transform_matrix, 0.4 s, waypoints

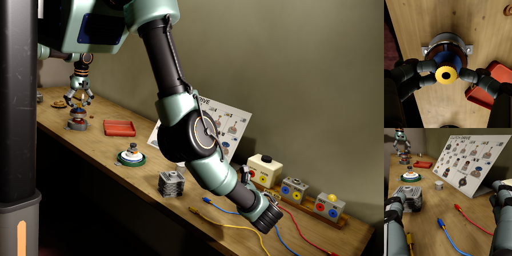R 406 -322 138, 49 87 -7, 87 -48 14, 126, tips 0 -75 146, 12 74 147, -12 74 147. L 404 499 99, 0 1 -100, 100 -8 0, 29, tips 0 24 129, 12 -23 130, -12 -23 131. Base. Camera -410 -789 599, 75 57 -33, 65 -75 17
right matrix: -0.090 0.867 0.490 0.406 0.132 -0.478 0.869 -0.322 0.987 0.143 -0.071 0.138; gripper: 0.126; thumb: 0.000 -0.075 0.146; index: 0.012 0.074 0.147; middle: -0.012 0.074 0.147
left matrix: 0.075 0.997 -0.004 0.404 0.997 -0.075 0.006 0.499 0.005 -0.004 -1.000 0.099; gripper: 0.029; thumb: 0.000 0.024 0.129; index: 0.012 -0.023 0.130; middle: -0.012 -0.023 0.131
base: 0.000 0.000 0.000

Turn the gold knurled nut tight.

right matrix: -0.091 0.867 0.490 0.406 0.131 -0.478 0.869 -0.322 0.987 0.144 -0.070 0.138
left matrix: 0.125 0.992 0.000 0.403 0.992 -0.125 0.002 0.498 0.002 0.000 -1.000 0.099; gripper: 0.009; thumb: 0.000 0.020 0.129; index: 0.012 -0.020 0.130; middle: -0.012 -0.019 0.130
